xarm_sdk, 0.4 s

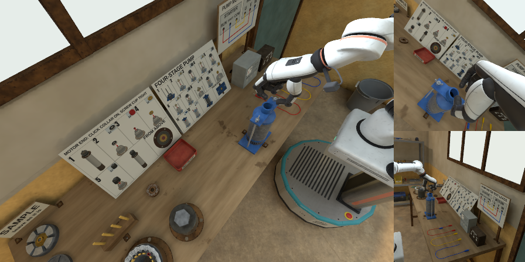R 486 371 280, 0 0 -100, 99 15 0, 14, tips 24 42 155, 24 92 156, 9 62 105, -14 57 94, -30 56 85. Base. Camera 371 864 802, 40 -36 -84, -75 -66 -8
arm.set_servo_cartesian([486.4, 371.2, 279.6, 179.9, -0.1, 98.6])
arm.set_gripper_position(87)
arm.move_thumb(24.4, 41.6, 154.6)
arm.move_index(24.5, 91.8, 156.5)
arm.move_middle(8.9, 61.9, 105.2)
arm.move_ring(-13.8, 57.2, 94.0)
arm.move_little(-30.0, 55.8, 84.8)
base.move(0.0, 0.0, 0.0)

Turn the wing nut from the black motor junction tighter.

arm.set_servo_cartesian([486.0, 345.8, 280.4, 179.7, -0.1, 115.6])
arm.move_thumb(24.5, 41.5, 154.6)
arm.move_index(24.4, 91.3, 156.4)
arm.move_middle(8.8, 62.4, 104.9)
arm.move_ring(-13.9, 57.7, 93.1)
arm.move_little(-29.7, 55.8, 85.1)
base.move(-0.1, 0.1, 0.0)
